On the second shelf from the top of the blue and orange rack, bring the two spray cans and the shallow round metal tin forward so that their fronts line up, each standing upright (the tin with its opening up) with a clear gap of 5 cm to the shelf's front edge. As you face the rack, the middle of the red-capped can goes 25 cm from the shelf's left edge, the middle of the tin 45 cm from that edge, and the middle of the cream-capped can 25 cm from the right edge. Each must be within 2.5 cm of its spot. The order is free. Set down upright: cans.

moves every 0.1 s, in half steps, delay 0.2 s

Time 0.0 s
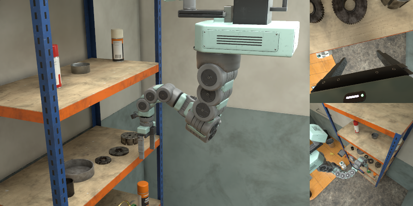C517 R487692671500600500542500591110e537625650

hold
B497497500
B490489500
B480479500
B470470499
B464463499
B460459500
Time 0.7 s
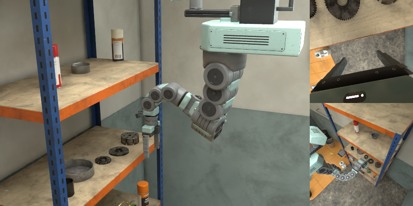C517 R495692674500600500542500591110e543625653

B459459500
B461461499
B466465499
B473472500
B481481500
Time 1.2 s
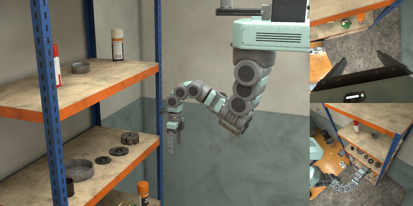C517 R528692687500600500542500591110e577625666

B491491500
hold
hold
hold
hold
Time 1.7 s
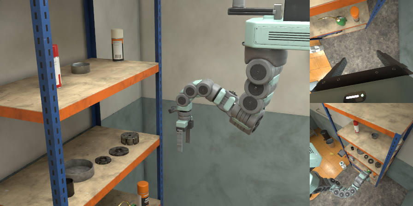C517 R534692689500600500542500591110e584625668

hold
R491486499503500507500
R480470500504500515500
R471448499508500523500
R463430496510500528500
R459414491510498528500
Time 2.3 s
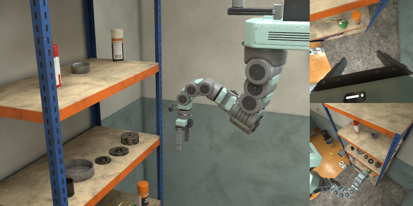C517 R532689689495600502542500591110e586624669

R457404490508498529500
R457396490509500527500
R460396489508500523500
R460396487507500521500
R460394489508500518500
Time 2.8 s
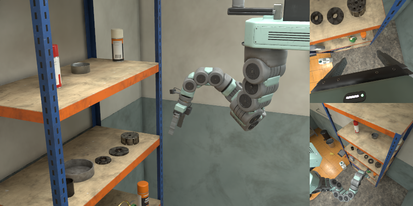C517 R522665687470595512541501591110e594614671

R461396486508500518500e487444516
R460394487508500518500
R462394488508500518500
R460392487508500518500e478440510
R459394485508500518500
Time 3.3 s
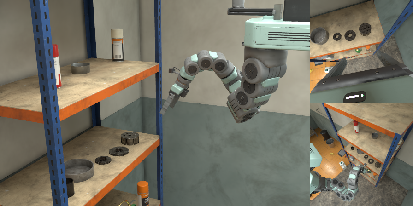C517 R511637683455587520541501591110e592600675

R457394486508500518500e483430496
R457394486508500518500e482434495
R452394486509500520500e470444496
R446396486509500520500e462452492
R441400489509500520500e455456487
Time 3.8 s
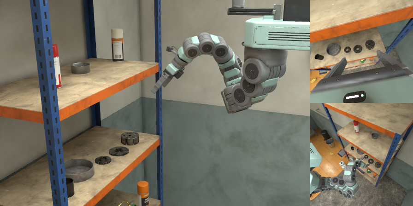C517 R500606679440576527541500591110e584580675

R429408491509498520500
R417420494508498518500
R403442498507500517500e404510478
R394458502506500515500
R390474504506500513500
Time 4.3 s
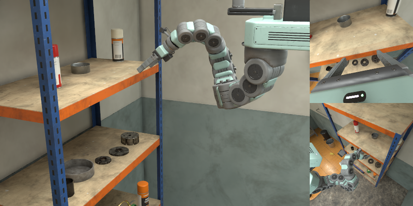C517 R484583677429564531540500592110e571573672

R388486503504502509500
R389494504503504507500
R389496504502506506500
R391500505503506503500
R391504505503508503500
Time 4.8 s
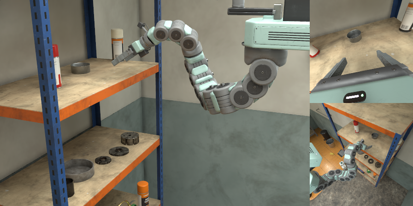C517 R452576678424556533540501591110e536580656

R397508514
R406508519504506500500
R429506522
R453506516
R477504512
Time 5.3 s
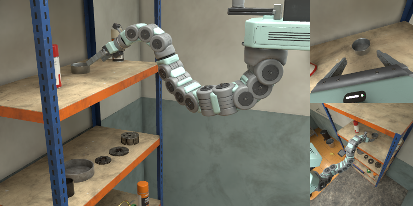C517 R424577681425555536544501590110e511578638

hold
hold
hold
hold
hold
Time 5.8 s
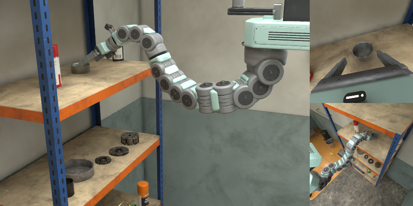C517 R420578683425554538545500589110e508577636

R500502500
hold
R500502500
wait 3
R486506508
R473512518
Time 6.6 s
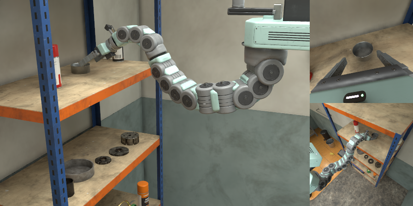C517 R420578683425554538545500589110e508578636

R462518527
R458520533
R462520527500500500500
R470516522
R476514515
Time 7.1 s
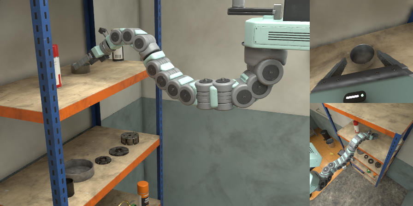C517 R411583689425555537545500589110e503576636

R480512513
R481510512
R482508510
R489508505
R496504502
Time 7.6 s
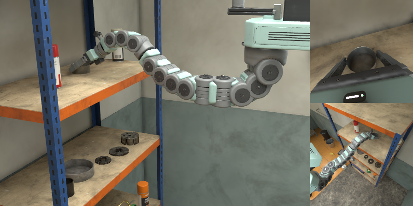C517 R405587693425555537545500589110e499573636

hold
R501498502500500500460
R501500502500500500460
R500500500500500500460
hold
hold
